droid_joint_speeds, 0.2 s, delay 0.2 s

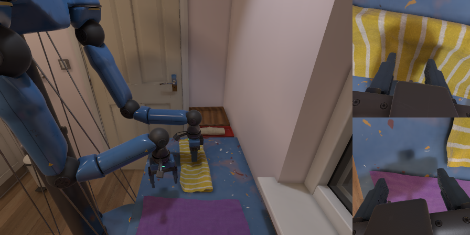R joints -26 -3 106 0 -102 -79, 383 -71 896, 0 0 -100, 97 26 0, 84. L joints -11 14 79 0 -93 16, 512 130 864, 0 0 -100, 8 -100 0, 50. Torso joints 788. Base. Camera 494 -612 1504, -7 87 -48, 100 6 -5

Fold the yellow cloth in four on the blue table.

[-0.01, 0.00, 0.01, 0.00, 0.00, 0.01, 0.11, -0.02, 0.01, -0.15, 0.00, 0.14, 0.02, 0.47, 0.000, 0.000, 0.000, 0.00]
